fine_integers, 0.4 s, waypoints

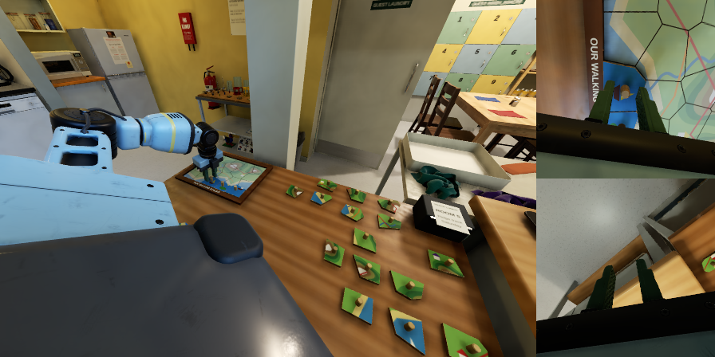R 385 -365 241, 0 0 -100, 0 100 0, 30. L 310 725 43, -5 16 -98, 95 30 0, 31. Base. Head 56 38. Camera 166 71 514, 45 65 -61, 83 -56 0
38478,-36534,24060,9,31390,-8,2979,31008,72511,4281,-17685,-24197,-1540,3050,0,0,0,9706,6610

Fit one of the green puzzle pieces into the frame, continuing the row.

38468,-36547,24061,8,31389,-6,2979,35473,67770,6981,-17911,-24276,-1464,3050,11,-11,-1,9694,6612
